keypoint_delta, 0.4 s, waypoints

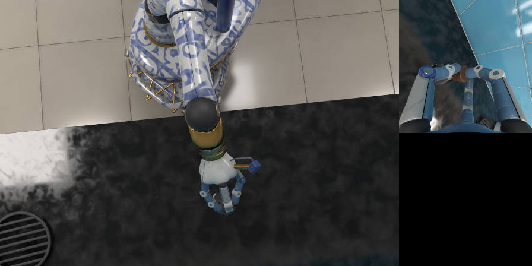R 63 1053 -49, 25 57 -79, -77 -38 -52, 17, tips 0 -19 144, 5 5 137, -15 18 146. Camera 1293, -1 99 12, 100 1 0

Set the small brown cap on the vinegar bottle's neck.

R532512499441502484440506504t500528482i480487486m533471470
